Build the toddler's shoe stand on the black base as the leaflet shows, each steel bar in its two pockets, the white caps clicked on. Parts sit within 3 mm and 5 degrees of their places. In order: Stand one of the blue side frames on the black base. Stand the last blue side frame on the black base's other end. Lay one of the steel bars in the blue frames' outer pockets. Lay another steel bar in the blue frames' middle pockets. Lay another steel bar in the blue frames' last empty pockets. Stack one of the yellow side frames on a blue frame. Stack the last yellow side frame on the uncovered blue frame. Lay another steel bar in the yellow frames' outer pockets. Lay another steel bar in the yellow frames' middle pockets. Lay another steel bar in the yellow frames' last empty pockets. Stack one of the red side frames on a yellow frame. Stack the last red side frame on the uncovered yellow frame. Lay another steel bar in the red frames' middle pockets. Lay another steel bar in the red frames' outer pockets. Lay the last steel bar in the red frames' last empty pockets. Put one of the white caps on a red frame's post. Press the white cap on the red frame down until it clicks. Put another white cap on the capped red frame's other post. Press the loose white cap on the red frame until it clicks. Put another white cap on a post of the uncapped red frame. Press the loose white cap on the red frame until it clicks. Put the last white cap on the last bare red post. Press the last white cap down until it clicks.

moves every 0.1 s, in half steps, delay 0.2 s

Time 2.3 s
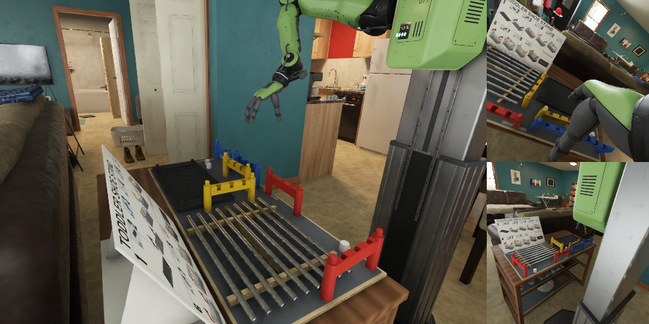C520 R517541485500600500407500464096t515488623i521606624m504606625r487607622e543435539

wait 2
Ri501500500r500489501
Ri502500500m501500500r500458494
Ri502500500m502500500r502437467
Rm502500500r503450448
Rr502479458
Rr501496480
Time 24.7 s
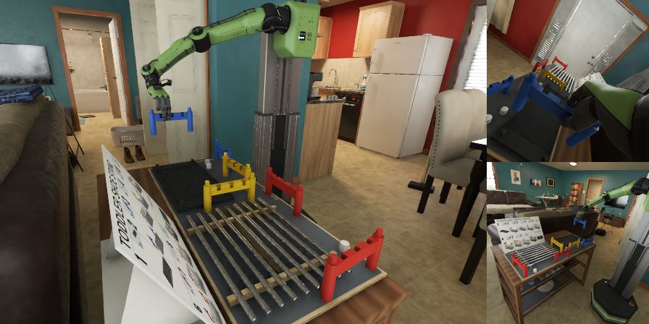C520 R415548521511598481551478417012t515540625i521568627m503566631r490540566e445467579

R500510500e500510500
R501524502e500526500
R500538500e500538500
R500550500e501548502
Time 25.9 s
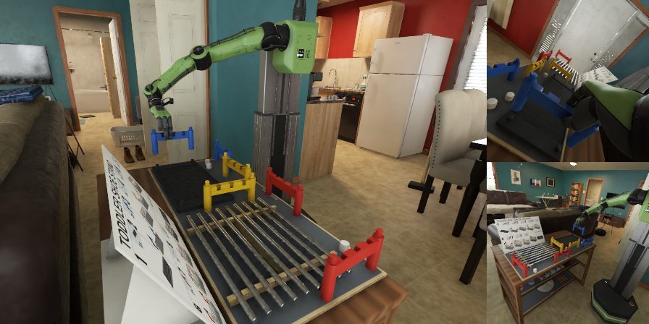C520 R415570521510598481550478416012t515540625i521568627m503566631r490540566e445487579

R500534500e499542496
R498520501e499528496
hold
hold
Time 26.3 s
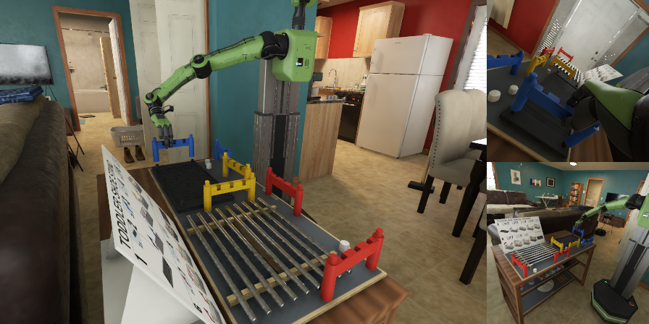C520 R415578521511598481551478417012t515540625i521568627m503566631r490540566e445497579

hold
hold
hold
R505504496
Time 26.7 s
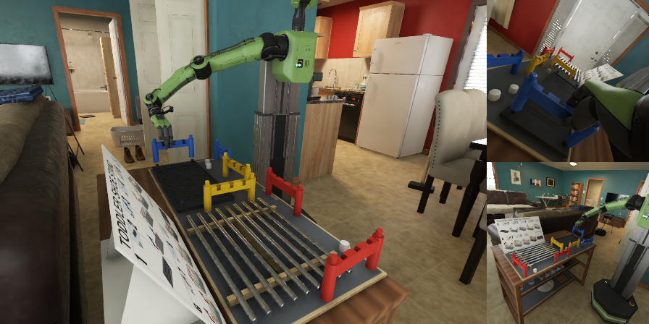C520 R415578521511598481551478417012t515540625i521568627m503566631r490540566e445497579

R507506495
hold
R502500499
hold
hold
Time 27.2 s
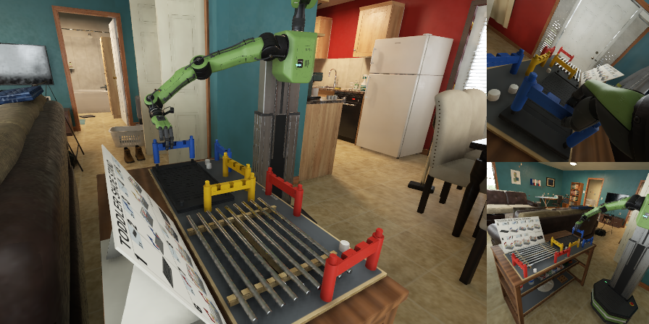C520 R416579520511598481551478417012t515540625i521568627m503566631r490540566e445498579

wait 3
R500502500
R500504500
R500504500
R502504499
R503508501e500508500
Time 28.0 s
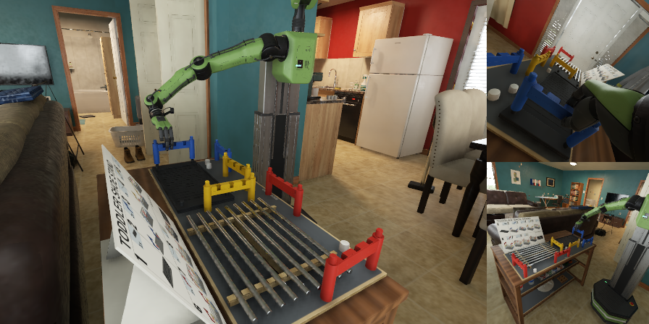C520 R416580520511598481551478417012t515540625i521568627m503566631r490540566e445498579

R500510500e500512500
R498510501e499512498
R499508498e500508500
R502508499e500508500
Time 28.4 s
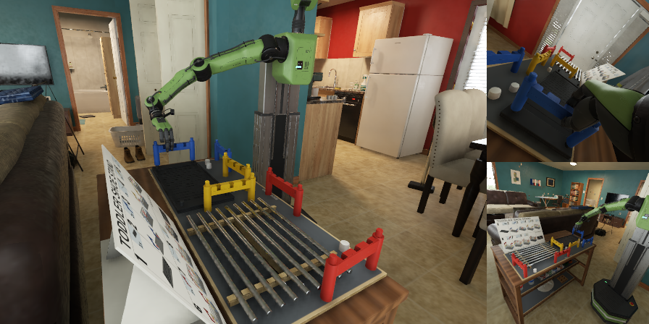C520 R416582520511598481551478417012t515540625i521568627m503566631r490540566e445500579

R503508501e500510500
R501508502e500510500
R500510500e500510500
R500508500e500510500
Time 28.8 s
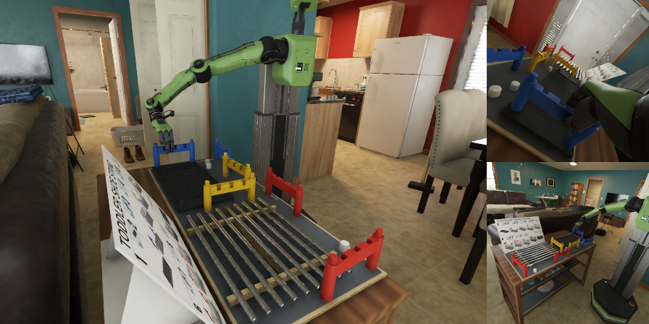C520 R416584520511598481551478417012t515540625i521568627m503566631r490540566e445502579

R500506500e500508500
R500504500
R502504499
R502506499
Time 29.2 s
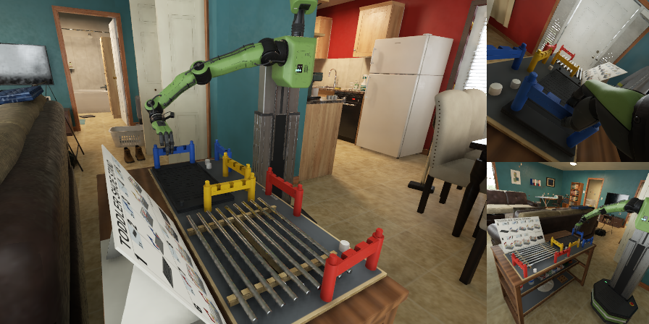C520 R416585520511598481551478417012t515540625i521568627m503566631r490540566e445504579

hold
hold
R499500498
hold
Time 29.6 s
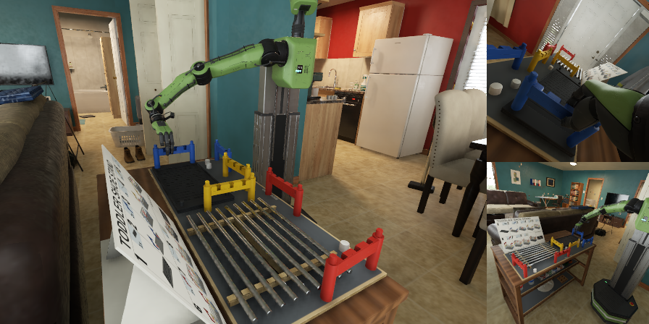C520 R416585520511597481551478417012t515540625i521568627m503566631r490540566e445504579

hold
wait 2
Rt499503499i500493499m500494499
Rt500499500i500499500m500499500
Rt500499500i500502500m500502500
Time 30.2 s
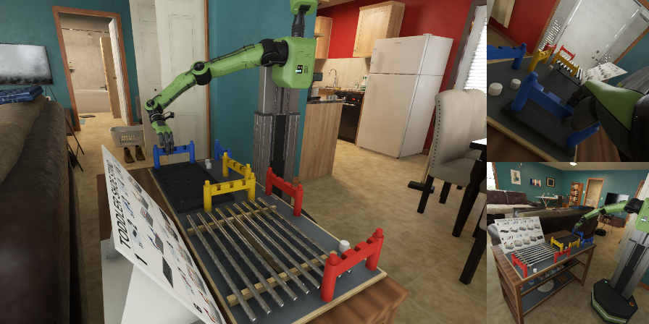C520 R416585520511598481551478417012t515540625i522568627m503566631r490540566e445504579

Rt500499499i499504499m500503499
Rt500498499i499504499m499504499
Rt499490499i500506499m500506498
R503500501t499484500i501509500m502507497
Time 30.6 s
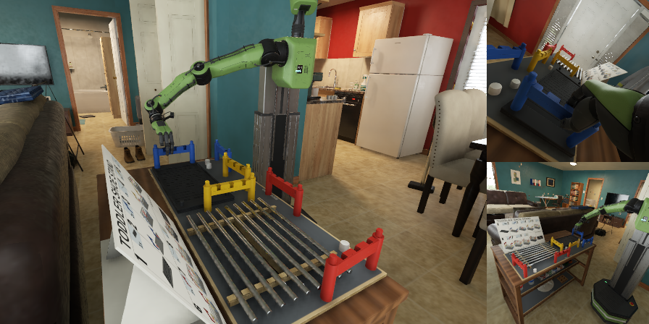C520 R415585520511598481551478417017t516537625i521570627m502568631r490540566e445504578

Rt500488500i502504500m503503497
Ri502498499m503499497
Ri502494499
Rm501498499
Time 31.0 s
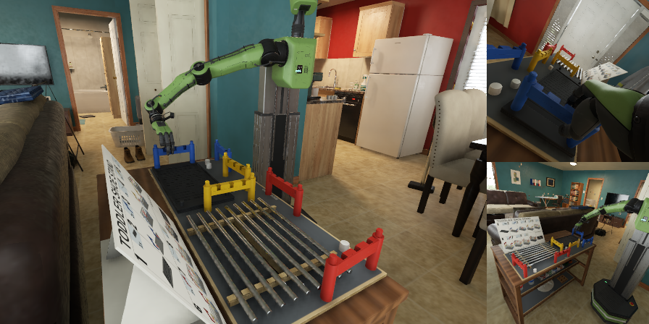C520 R416585520511598481551478417037t515524624i522578626m504575627r490540566e445504579

Ri500497500
hold
hold
R500494500e501494502
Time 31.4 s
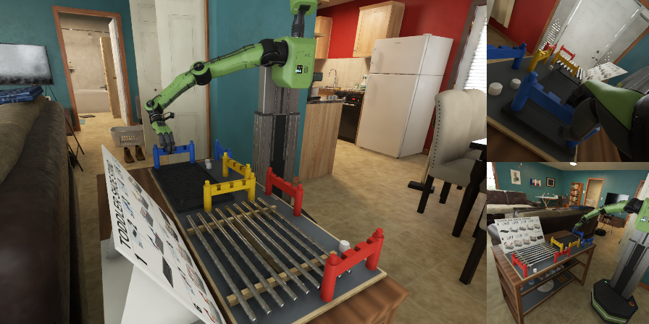C520 R416586520511598481551478417034t515522624i523571625m506572625r490540566e445504579

R500482500e501480502
R500464500e500466500
R503450501e499456498
R503444501e499450498
R503444501e499450498
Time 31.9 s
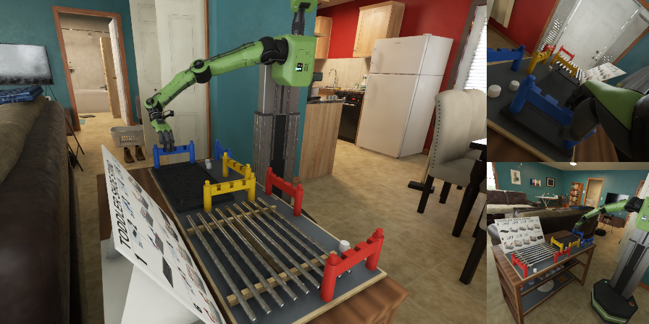C520 R415581520511598481551478417034t515522624i523571625m506572625r490540566e445498578

R503454501e500454500
R503470501e501464504
hold
hold
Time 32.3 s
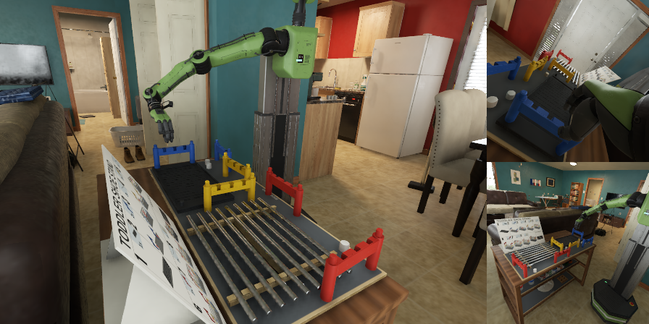C520 R415571520512598481551478417034t515522624i523571625m506572625r490540566e445490578

hold
hold
hold
R506496481504506499500m500499500
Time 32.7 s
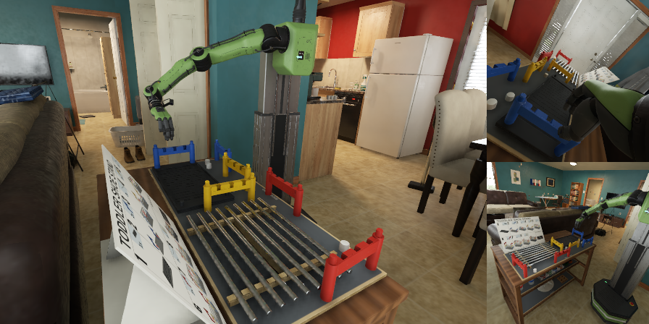C520 R416570520511598481551478417034t515522624i523571625m506572625r490540566e445488579

R511496462508512497500t500506499i500498500m500497499r500500499
R520500444512520498500t500502500m500497500r500500499
R526506437515526499500t500505499i500498500m500497499
R531516439515532499500t500499500m500499500r500500501
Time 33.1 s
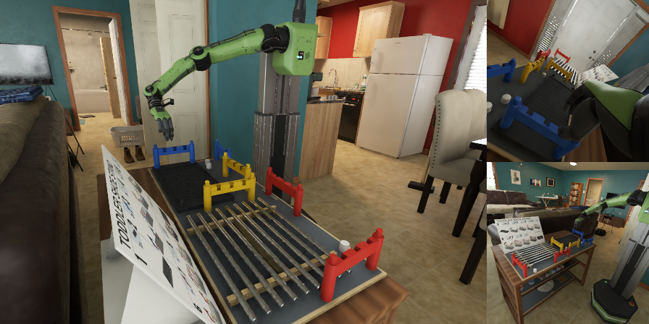C520 R417570516511598484546480413030t515525624i523570625m506570625r490540566e445486576

R533526451513536500500t500504500i500498500m500498500r500500499
R536538465511538502500t500497501i500501500m500501501r500500501
R538548482508538505500t500503500i500498500m500499500r500500499
R541556495507538506500t500498500i500501500m500501500r500500501
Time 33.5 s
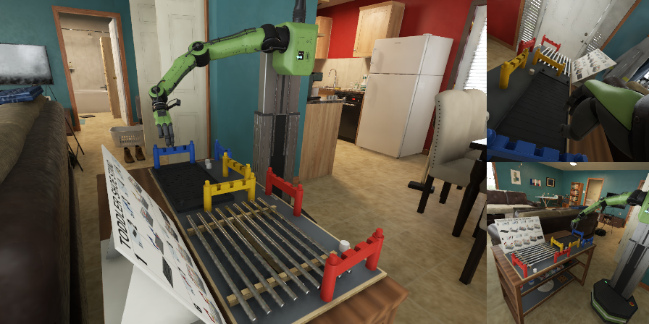C520 R423574505510599491525489404025t515527624i523568625m506568625r490540565e444482574

R543556506505538507500
R545550513503538508500
R547544519503538508500
R549534522502538506500
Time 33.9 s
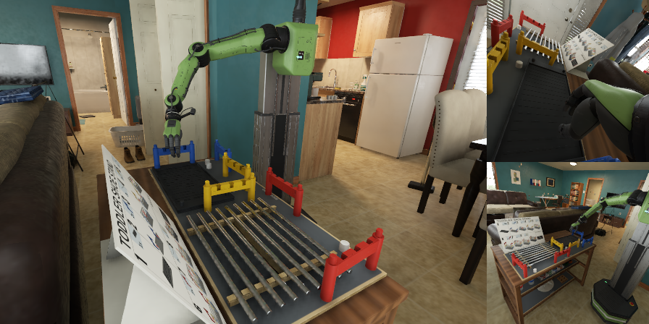C520 R430583504505600494502494400027t515526624i523569625m506568625r490540566e444484576

R550524524502538506500
R549510522502538506500
R547496523502540506500
R543480523500538506500
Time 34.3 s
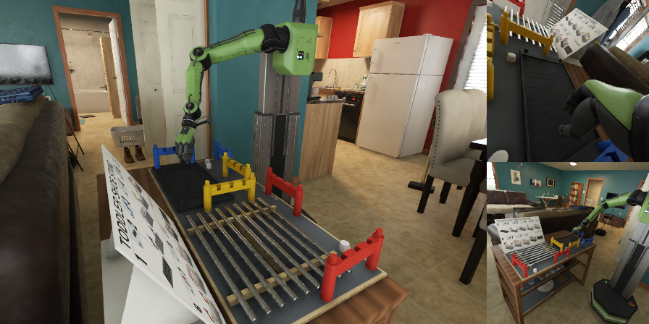C520 R441591508498600496472496404029t515525624i523569625m506569625r490540566e445489582

R539468524499538509500
R536456529498536511500
R538448535493536511500
R542446544493536509500
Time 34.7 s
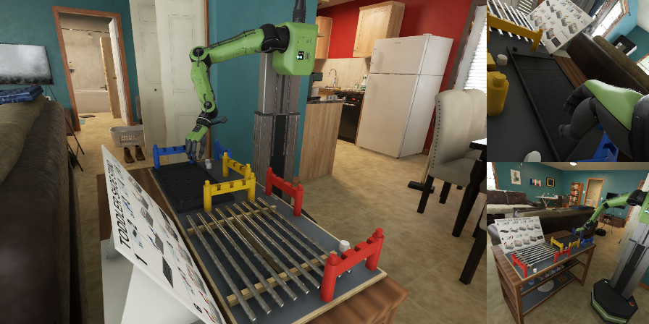C520 R450587513493600497447493415029t515525624i523569625m506569625r490540566e444485580

R544452556489538506500
R545462569492538501500
R545474575492538496500
R548486578497538492500
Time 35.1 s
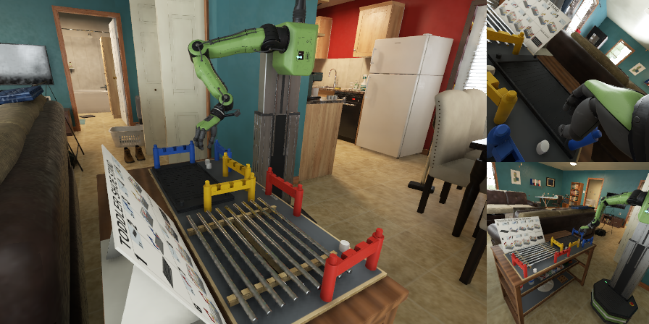C520 R458577520487599494430486430029t515525624i523569625m506569625r490540566e444481577

R551498573500536489500
R542516555503528486500
R530530536504518488500
R517534517505508490500
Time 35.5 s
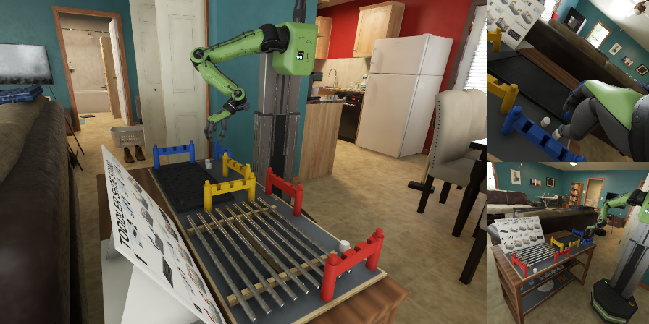C520 R468574535489599494414488451029t515525624i523569625m506569625r490540566e445490589

R508528505504502494500
hold
R500506500
R500500500500500500500
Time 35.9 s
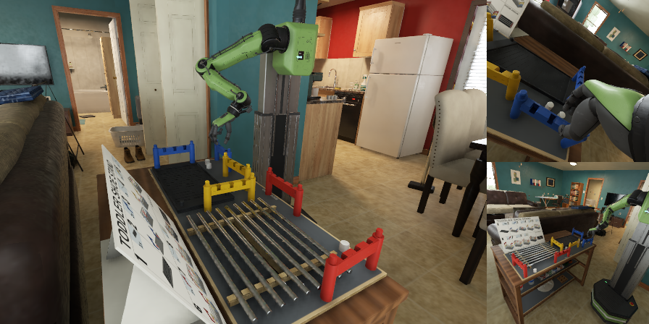C520 R472579540496600497409495458029t515525624i523569625m506569625r490540566e449500599

R500500500
R500502500
R498514501501500497500
R497524499
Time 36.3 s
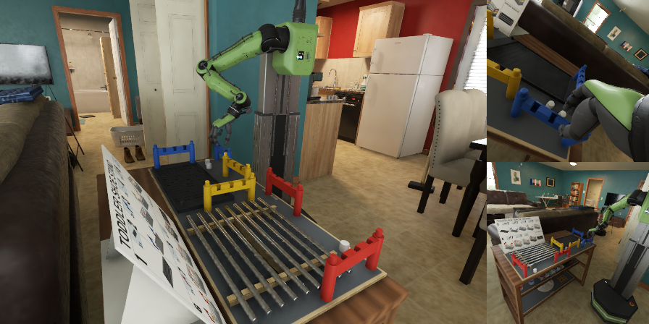C520 R472580540496600498409495458029t515525624i523569625m506569625r490540566e450501599

R499528498502500495500
R500526500503500497500
R500522500503500497500
R500516500
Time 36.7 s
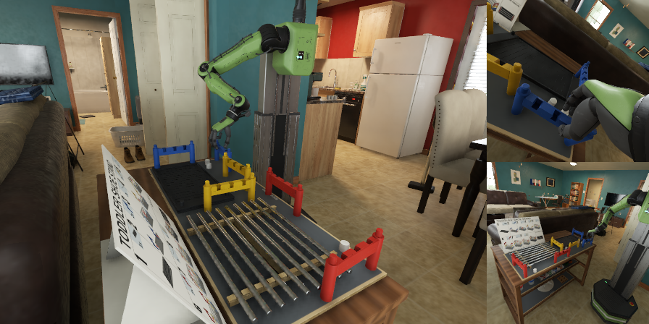C520 R472586540499600499409499458029t515525624i523569625m506569625r490540566e452505602

R500510500
R500506500
hold
R502500499500500500500
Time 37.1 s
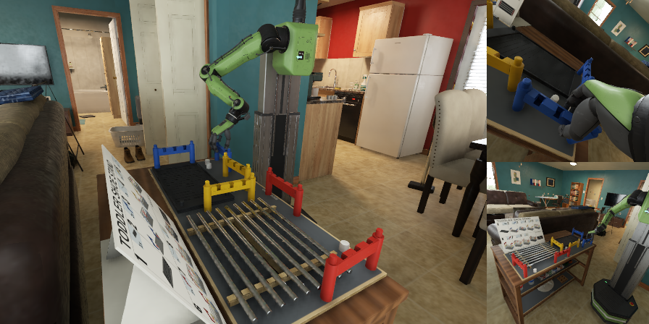C520 R472588540500600500409500458029t515525624i523569625m506569625r490540566e454506603

hold
hold
Rt500506500i498494500m498492500
Rt501515500i499493500m498493501
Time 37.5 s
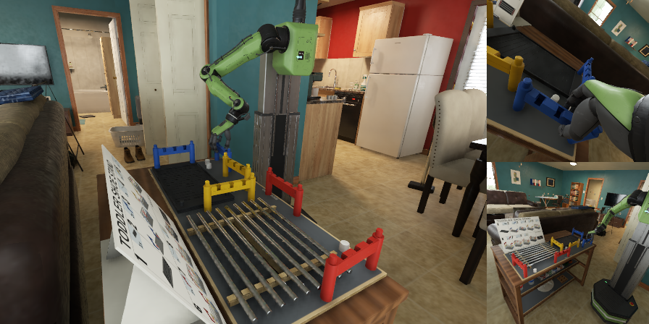C520 R472588540500600500409500458029t515525624i523569625m506569625r490540566e454507603

Rt501515499i499493500m498493501
Rt502515498i499491499m500493500
Rt502520495i499490498m500493501
Rt502523493i499490497
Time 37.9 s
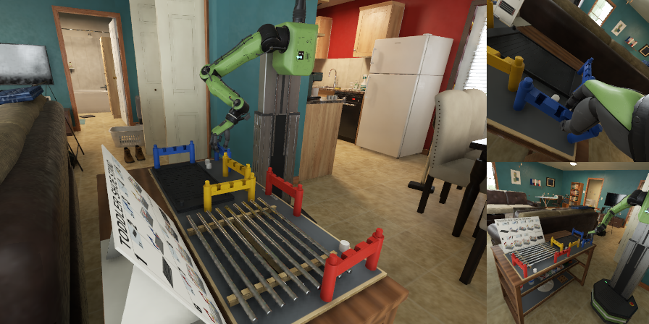C520 R472588540500600500409500458014t516534625i522564626m503563627r490540566e454507603

Rt502525492m500491499
R498502501t501526491m500490497
Rt501526490
Rt500527489
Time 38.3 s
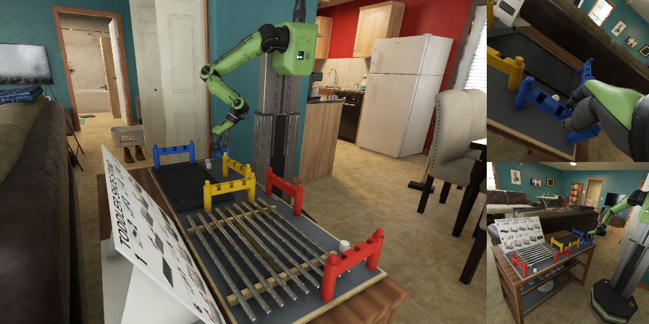C520 R472588540500600500409500458012t516537626i522564626m503564630r490540566e454507602

hold
hold
R501486502498500501500
R501466504497500503500
R504442505494500507500
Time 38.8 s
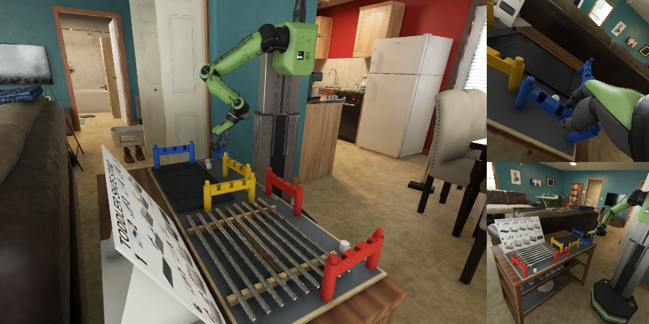C520 R472587540500600500409500458012t515538625i522565626m502565630r490540566e453506602

R507424508491502510500
R510410509490500512500
R512408508490500512500
R512422504495500515500
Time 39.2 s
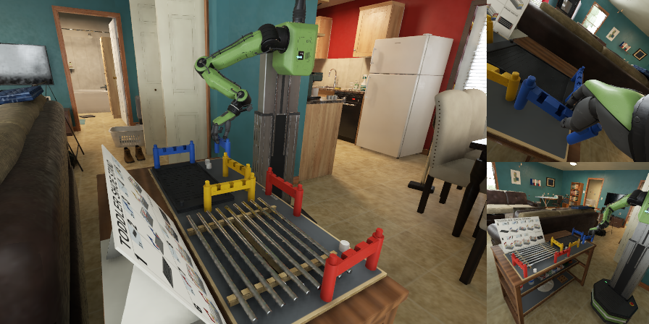C520 R473572541493600494409491459012t515538625i522565626m502565630r490540566e446494594

R512440498499502515500
R509460497505502513500
R508476497505500509500
R504488499504500505500
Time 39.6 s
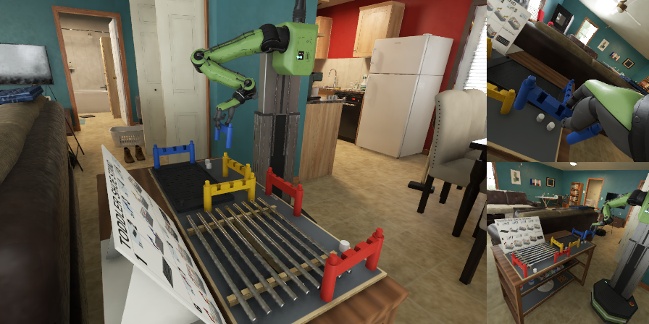C520 R475559541483598493410482459012t515538625i522565626m502565630r490540566e446492590

hold
hold
hold
B503500503
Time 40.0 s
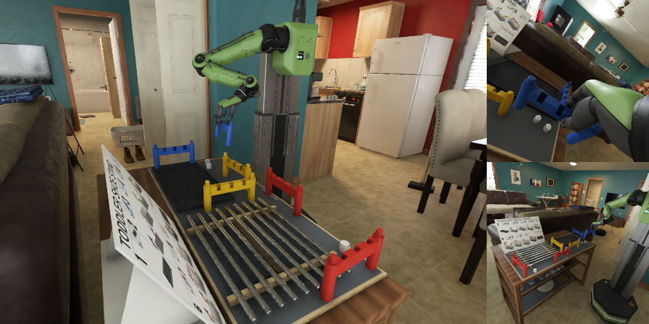C520 R475558541481598494411481459012t515538625i522565626m502565630r490540566e446494590

B513500513
B528501527
B543501540
R508502486 B553502550
B560503557
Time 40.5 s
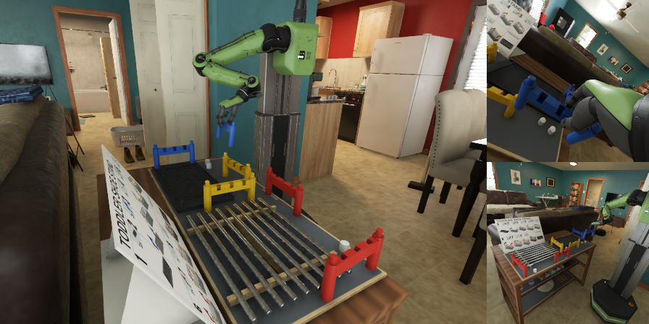C520 R481558531482598493413481455012t515538625i522565626m502565630r490540566e452494574

B564504562
B563503558
B557503553
B548502546
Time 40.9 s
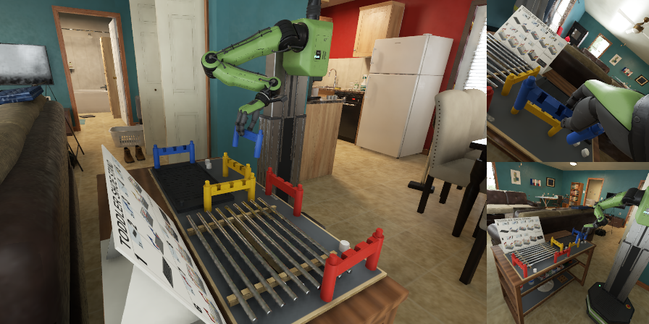C520 R504558500483598491420481443012t515538625i522565626m502565630r490540566e466494543

B537501536
B522501520
hold
R493498509
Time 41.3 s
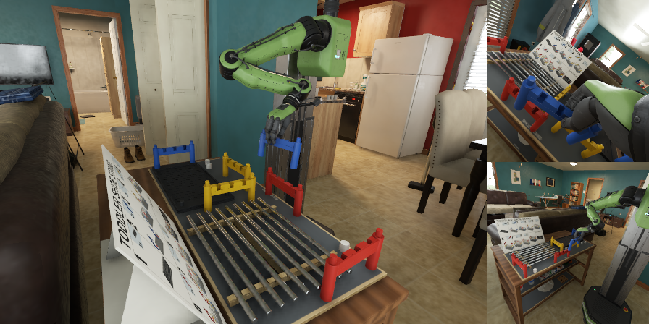C520 R531558473484598489429481432012t515538625i522565626m502565630r490540566e488495510

hold
hold
R505500496
hold
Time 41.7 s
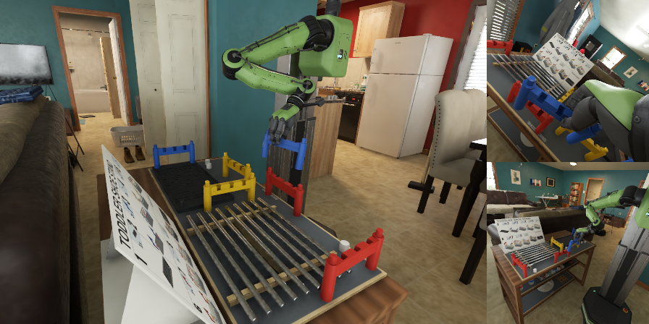C520 R531558473485598488430481432012t515538625i522565626m502565630r490540566e487494510

hold
hold
hold
hold
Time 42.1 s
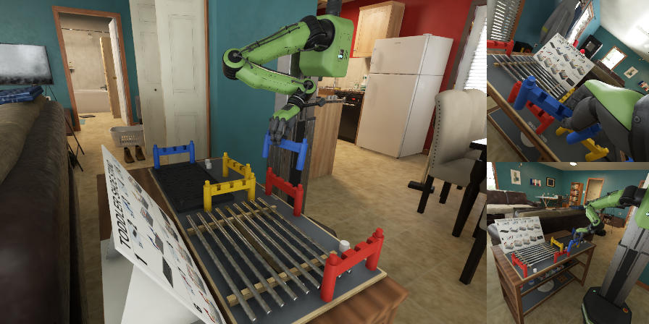C520 R531558473484598489430481431012t515538625i522565626m502565630r490540566e488494510

R503494480497496503500
R504490458493492505500
R503486433490488508500
R500486415489484510500
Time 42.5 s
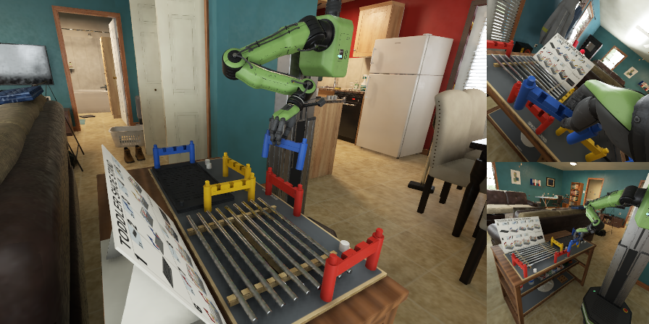C520 R531557470483598487431479431012t515538625i522565626m502565630r490540566e488493507

R499490398488478513500
R492496392490476512500
R487510390493474509500
R482524394498472505500
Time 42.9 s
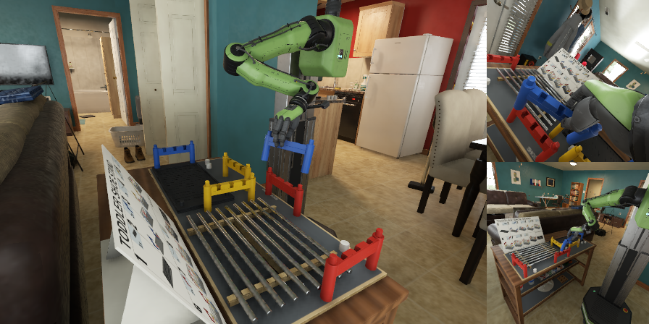C520 R531555452478595478442469424012t515538625i522565626m502565630r490540566e491486497

R474538401503470503500
R467544410506470500500
R459548419509472497500
R455546429511474496500
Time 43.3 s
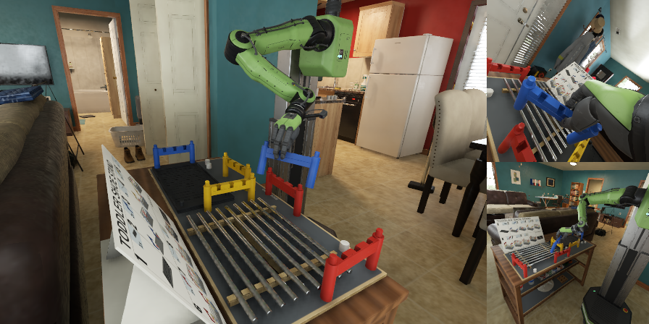C520 R526561430479594473459467415012t515538625i522565626m502565630r490540566e493478489

R450542440513474495500
R446534447514474493500
R445524454514474493500
R446516458514476493500
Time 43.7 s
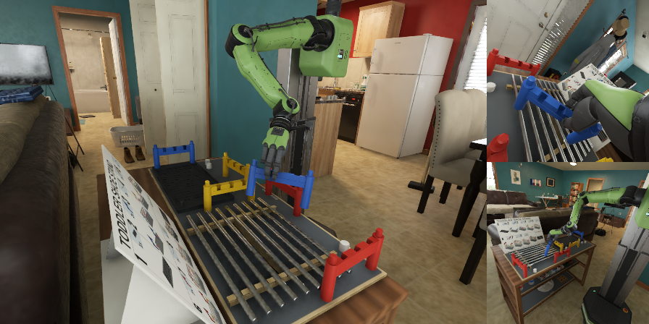C520 R517570417487597478475476406012t515538625i522565626m502565630r490540566e494475487

R444510465512476493500
R442502475512474491500
R441496484512474491500
R441490490512474491500
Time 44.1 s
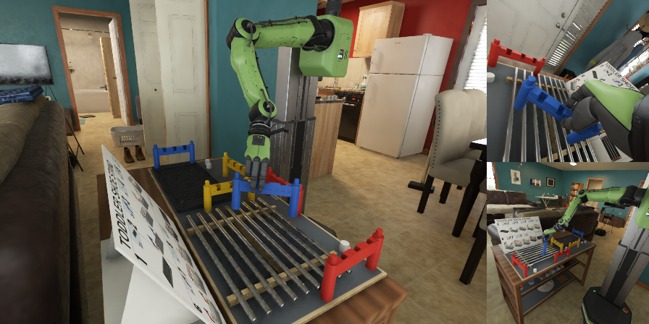C520 R505574409495599486491486401012t515538625i522565626m502565630r490540566e494474486

R438486500512472491500
R435480509512472491500
R432474523510472492500
R428472535508472493500
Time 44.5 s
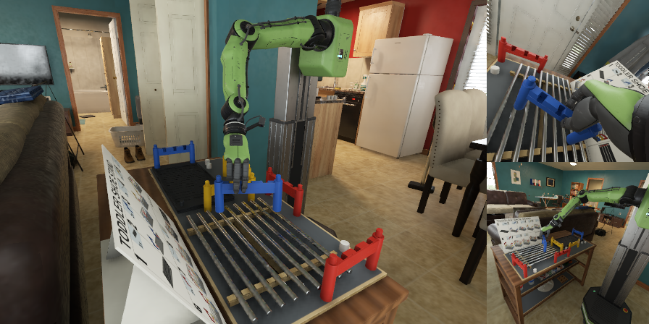C520 R493571408503600495510494401012t515538625i522565626m502565630r490540566e494475487

R424472549508472493500
R422470561506472493500
R423474573502472495500
R425482581499472496500
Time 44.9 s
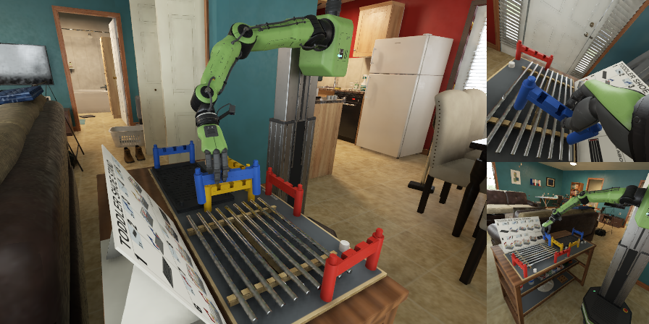C520 R480566415508600501527499404012t515538625i522565626m502565630r490540566e493476489

R436506588494476500500
R448530583489478506500
R471552560489486510500
R491560533490494512500
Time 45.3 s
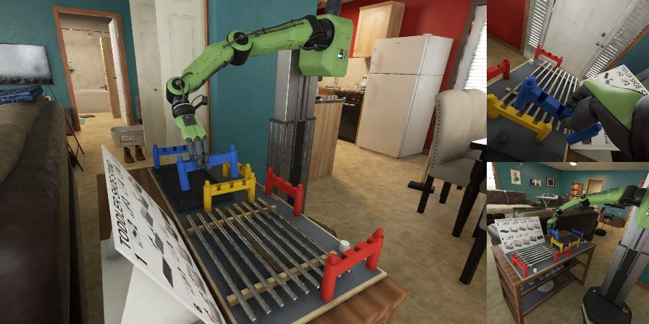C520 R464565433509600501546496411012t515538625i522565626m502565630r490540566e490484498

R505550513493498511500
R505532507496500508500
R503512501497500503500
hold
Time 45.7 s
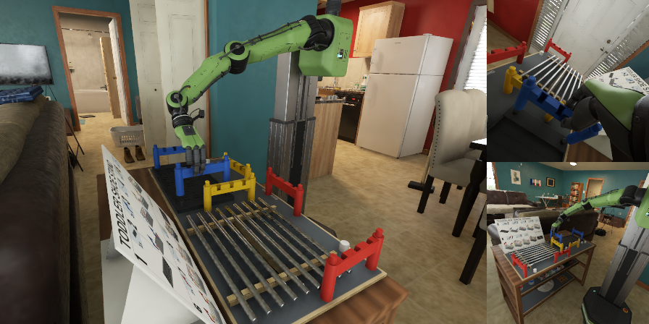C520 R461575439501600494551494414012t515538625i522565626m502565630r490540566e489489502

hold
hold
R502500499
hold
R503498501502498499500
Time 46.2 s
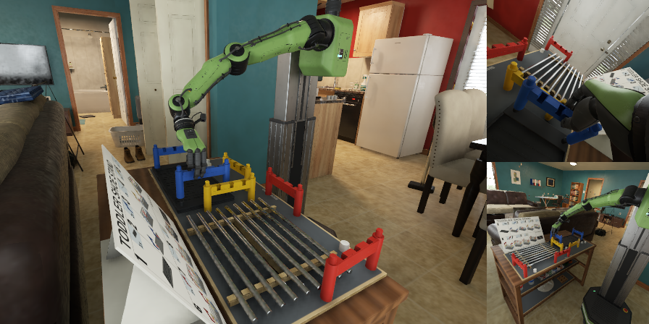C520 R461576439501600493551494414012t515538625i522565626m502565630r490540566e489490502

R503494501501498497500
hold
hold
hold
